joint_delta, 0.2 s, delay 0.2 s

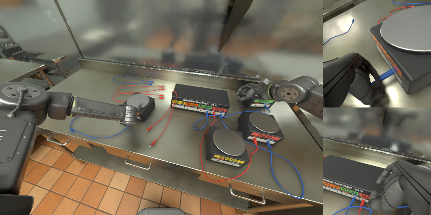R joints 92 81 -93 104 81 -40 58, 561 -357 210, 21 51 -84, 94 -34 3, 8, tips 15 24 90, 15 54 92, 6 36 62, -8 34 55, -18 33 50. L joints 96 32 -127 102 51 -68 157, 556 166 22, 24 -28 -93, -47 -87 14, 0, tips 15 -32 90, 16 -45 92, 6 -37 53, -8 -34 48, -18 -34 43. Torso joints 792. Base. Head 0 45. Camera 136 -1 565, 71 0 -71, 0 -100 0

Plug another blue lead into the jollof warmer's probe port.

R500501500501500500500501t500500500i499500500m500500500r500500500l500500499 L500501500502499499501507t500508501i499491500m500501506r500500505l500501504 B500500500 E500500
